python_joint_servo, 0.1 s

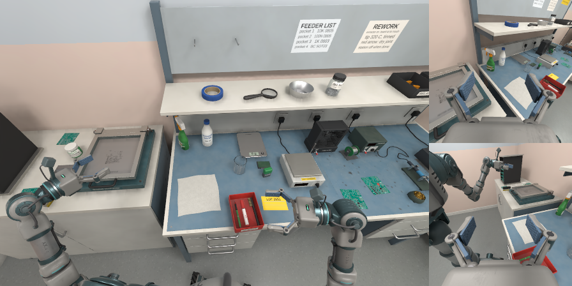R joints 18 22 5 133 -72 88 -28, 320 -92 389, -5 99 -15, 100 5 -3, 96. L joints -3 35 60 121 -87 80 -26, 380 493 395, 90 -40 -17, -39 -92 6, 96. Torso joints 489. Base. Camera 64 17 932, 67 13 -73, 19 -98 0
right.servo_j([0.323, 0.376, 0.085, 2.325, -1.265, 1.529, -0.484])
right.gripper.move(0.096)
left.servo_j([-0.054, 0.611, 1.039, 2.103, -1.521, 1.397, -0.458])
left.gripper.move(0.096)
torso.move(0.489)
base.move(0.000, 0.000, 0.000)

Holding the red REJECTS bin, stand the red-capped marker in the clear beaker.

right.servo_j([0.333, 0.388, 0.076, 2.330, -1.282, 1.527, -0.459])
left.servo_j([-0.061, 0.611, 1.025, 2.112, -1.518, 1.404, -0.467])
